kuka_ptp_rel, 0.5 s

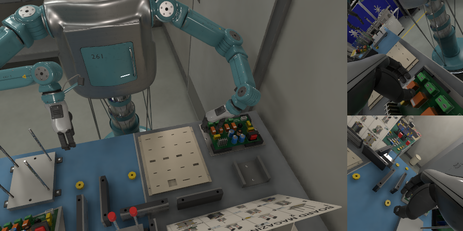R joints 82 47 -77 130 49 -91 78, 445 -157 198, 0 0 -100, 100 0 0, 34, tips 15 23 124, 21 71 125, 4 71 125. L joints 30 61 -31 86 101 -83 -87, 396 367 38, 0 0 -100, 7 100 0, 25, tips 15 -27 124, 24 -67 125, 6 -67 126. Torso joints 362. Base. Camera 1000 47 892, -63 16 -76, 23 97 1

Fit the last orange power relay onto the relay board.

R: PTP_REL {A1 0.01, A2 0.01, A3 0.00, A4 0.06, A5 0.00, A6 -0.03, A7 0.04}
L: PTP_REL {A1 -0.42, A2 3.26, A3 2.36, A4 5.42, A5 1.82, A6 1.19, A7 7.27}
L: GRIP(25.6)
